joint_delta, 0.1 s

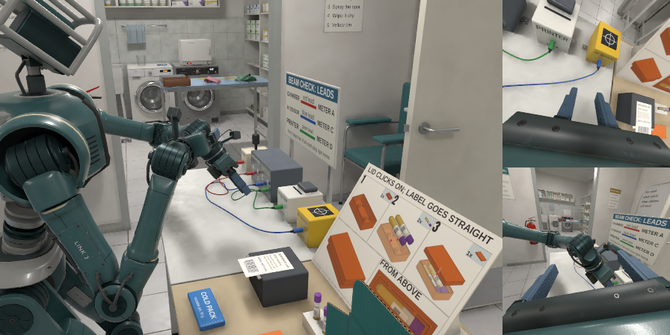R joints 19 13 9 140 -97 82 -36, 370 -91 337, 37 92 -7, 89 -34 31, 110. L joints 67 18 -71 104 -141 86 80, 518 -19 159, 57 -20 -80, -1 -97 24, 33. Torso joints 404. Base. Camera 221 -1064 611, 27 90 -33, 96 -29 -1

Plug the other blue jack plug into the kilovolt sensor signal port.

L501505503510505509502500
